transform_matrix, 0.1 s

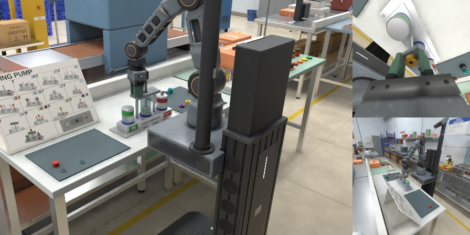R 377 64 157, 0 0 -100, 91 -41 0, 34. Base. Camera -704 1056 730, 59 -69 -43, -75 -66 4
matrix: 0.406 0.914 0.003 0.377 0.914 -0.406 0.005 0.064 0.006 0.001 -1.000 0.157; gripper: 0.034
base: 0.000 0.000 0.000

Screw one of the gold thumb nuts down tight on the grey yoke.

matrix: -0.071 0.997 0.002 0.377 0.997 0.071 -0.003 0.064 -0.003 0.002 -1.000 0.157
